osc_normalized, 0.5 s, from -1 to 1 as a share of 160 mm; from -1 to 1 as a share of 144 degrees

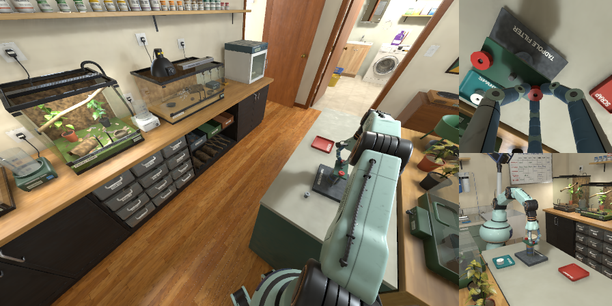R 313 -607 147, -1 1 -100, 63 -78 -1, 20, tips 0 -18 146, 15 9 146, -16 8 146. Base. Camera 47 177 738, 66 -29 -69, -41 -91 0

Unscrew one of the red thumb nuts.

[0.000, 0.000, 0.000, 0.001, -0.002, 0.404, 0.93, 0.000, 0.000, 0.000, 0.000, 0.000, 0.000, 0.006, 0.006, -0.004, 0.000, 0.000, 0.000]
